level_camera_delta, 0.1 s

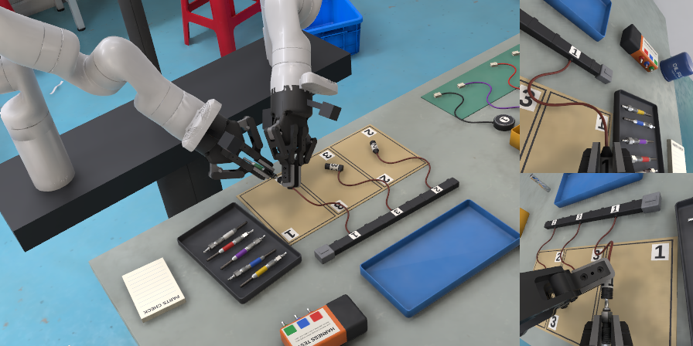R -98 713 862, 67 74 -3, -61 53 -59, 8. L -42 717 842, -10 65 -76, -54 -67 -50, 11. Camera 794, -9 64 76, 99 14 0

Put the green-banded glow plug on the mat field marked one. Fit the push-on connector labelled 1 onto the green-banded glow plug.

R503498495499501499492 L492502504501501501489
